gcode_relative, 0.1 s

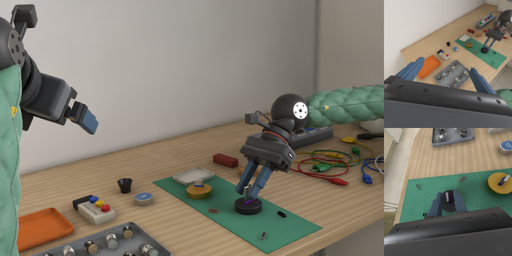R 693 -18 47, 3 73 -68, 100 -4 0, 26. L 712 392 310, 58 -62 -53, -81 -51 -29, 110. Camera 111 687 467, 70 -66 -29, -70 -71 -5

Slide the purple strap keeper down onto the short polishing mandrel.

T1 G91 G1 X-0.4 Y0.2 Z-3.6
T2 G91 G1 X-0.1 Y0.0 Z0.0
